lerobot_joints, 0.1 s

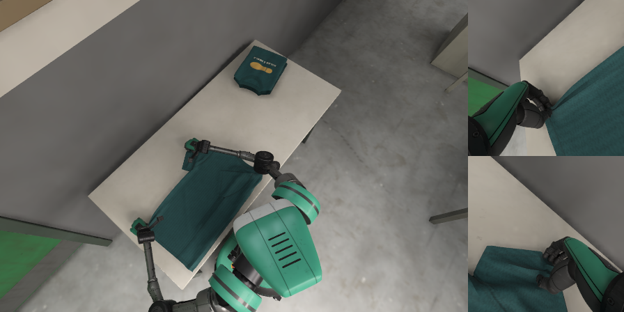R joints 57 26 -56 56 36 -48 30, 682 -209 816, 4 1 -100, 100 0 4, 39, tips 15 22 124, 21 76 126, 4 76 125, -13 75 122, -27 77 110. L joints 57 54 -70 88 44 -49 44, 579 281 828, 0 1 -100, -100 1 0, 0, tips 17 -45 122, 21 -58 125, 5 -55 125, -13 -51 121, -28 -53 109. Torso joints 291. Base. Camera 87 143 2248, 24 -31 -92, -79 -62 0
{"right_j1.pos": 57.4, "right_j2.pos": 25.6, "right_j3.pos": -55.8, "right_j4.pos": 55.7, "right_j5.pos": 36.2, "right_j6.pos": -47.7, "right_j7.pos": 30.1, "right_grip.pos": 40, "right_thumb_x.pos": 15.0, "right_thumb_y.pos": 22.0, "right_thumb_z.pos": 123.6, "right_index_x.pos": 20.7, "right_index_y.pos": 75.6, "right_index_z.pos": 125.5, "right_middle_x.pos": 3.7, "right_middle_y.pos": 75.7, "right_middle_z.pos": 125.4, "right_ring_x.pos": -12.6, "right_ring_y.pos": 75.3, "right_ring_z.pos": 121.8, "right_little_x.pos": -27.1, "right_little_y.pos": 77.2, "right_little_z.pos": 109.5, "left_j1.pos": 56.9, "left_j2.pos": 54.1, "left_j3.pos": -70.3, "left_j4.pos": 87.9, "left_j5.pos": 43.7, "left_j6.pos": -48.6, "left_j7.pos": 43.6, "left_grip.pos": 0, "left_thumb_x.pos": 16.6, "left_thumb_y.pos": -44.9, "left_thumb_z.pos": 122.0, "left_index_x.pos": 21.1, "left_index_y.pos": -57.6, "left_index_z.pos": 125.2, "left_middle_x.pos": 4.5, "left_middle_y.pos": -55.0, "left_middle_z.pos": 124.7, "left_ring_x.pos": -12.7, "left_ring_y.pos": -50.8, "left_ring_z.pos": 121.2, "left_little_x.pos": -27.7, "left_little_y.pos": -53.1, "left_little_z.pos": 109.4, "t1.pos": 291.5, "forward.pos": 0.0, "left.pos": 0.0, "turn_left.pos": 0.0}

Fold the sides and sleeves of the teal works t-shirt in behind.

{"right_j1.pos": 57.0, "right_j2.pos": 25.5, "right_j3.pos": -56.0, "right_j4.pos": 55.2, "right_j5.pos": 36.0, "right_j6.pos": -47.1, "right_j7.pos": 30.2, "right_grip.pos": 46, "right_thumb_x.pos": 15.0, "right_thumb_y.pos": 18.1, "right_thumb_z.pos": 125.2, "right_index_x.pos": 20.7, "right_index_y.pos": 72.7, "right_index_z.pos": 125.6, "right_middle_x.pos": 3.8, "right_middle_y.pos": 74.3, "right_middle_z.pos": 125.5, "right_ring_x.pos": -12.6, "right_ring_y.pos": 71.3, "right_ring_z.pos": 121.8, "right_little_x.pos": -27.1, "right_little_y.pos": 74.7, "right_little_z.pos": 109.5, "left_j1.pos": 57.0, "left_j2.pos": 53.9, "left_j3.pos": -70.3, "left_j4.pos": 87.7, "left_j5.pos": 43.7, "left_j6.pos": -48.6, "left_j7.pos": 43.5, "left_grip.pos": 0, "left_thumb_x.pos": 19.4, "left_thumb_y.pos": -70.7, "left_thumb_z.pos": 108.0, "left_index_x.pos": 19.8, "left_index_y.pos": -38.6, "left_index_z.pos": 117.1, "left_middle_x.pos": 4.9, "left_middle_y.pos": -46.9, "left_middle_z.pos": 120.7, "left_ring_x.pos": -12.7, "left_ring_y.pos": -50.7, "left_ring_z.pos": 121.2, "left_little_x.pos": -27.7, "left_little_y.pos": -53.0, "left_little_z.pos": 109.4, "t1.pos": 291.2, "forward.pos": 0.0, "left.pos": 0.0, "turn_left.pos": 0.0}
